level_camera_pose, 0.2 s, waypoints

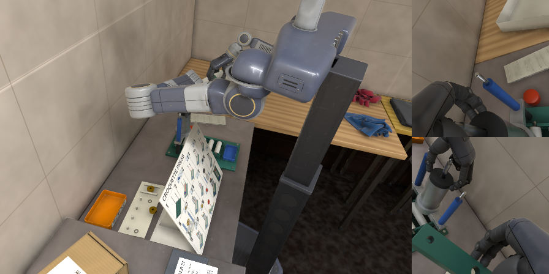R 123 665 1253, 0 100 -1, -97 0 -24, 25, tips 15 24 124, 24 64 126, 6 64 125, -10 43 56, -22 42 51. L -22 729 1074, -2 100 -1, 29 -1 -96, 55, tips 16 -9 124, 24 -80 125, 6 -80 125, -10 -43 55, -22 -42 51. Base. Camera 1744, 7 63 77, 99 -10 0
R531666563500600499403500476025t500500500i500500500m500500500r500500500l500500500 L494682518498600499529499404055t500500500i500500500m500500500r500500500l500500500 B500500500

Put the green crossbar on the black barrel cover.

R531666563500600499403500476010t501518495i499494498m500490496r500499500 L494682518498600499529499404061t500503500i500497500m500497500
